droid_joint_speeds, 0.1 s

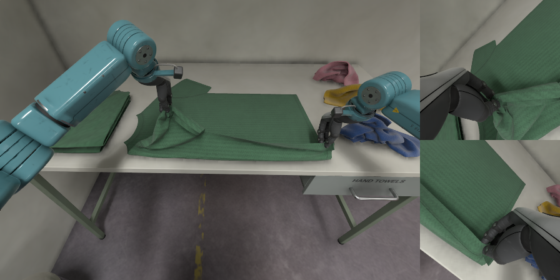R joints 73 51 -61 78 -116 76 -155, 588 -360 861, -29 1 -96, 96 -2 -29, 0, tips 12 45 122, 24 53 124, 4 58 126. L joints 81 20 -54 77 44 -92 40, 638 135 956, -15 1 -99, -99 2 15, 0, tips 22 -50 121, 23 -61 127, 5 -47 121. Torso joints 252. Base. Head 0 46. Camera 171 0 1307, 70 0 -72, 0 -100 0

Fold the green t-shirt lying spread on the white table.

[0.11, -0.18, -0.02, -0.37, 0.07, 0.08, -0.20, 1.00, 0.000, 0.000, 0.000, 0.000, 0.000, 0.000, 0.000, 0.000, 0.000, 0.13, -0.30, -0.02, -0.82, -0.02, 0.32, -0.34, 1.00, 0.000, 0.000, 0.000, 0.000, 0.000, 0.000, 0.000, 0.000, 0.000, 0.000, 0.000, 0.000, 0.00, 0.00, 0.00]
